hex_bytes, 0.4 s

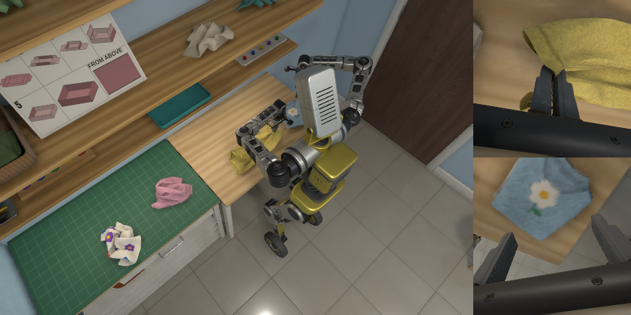R 324 1326 1223, 0 100 0, 17 0 99, 88. L 190 1460 1036, -3 100 -2, -76 -3 -64, 4. Base. Camera 2303, -2 86 50, 100 3 0

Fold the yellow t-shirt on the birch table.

80080080080080080033D7F29D166F8B37FE7FFFFF800800800
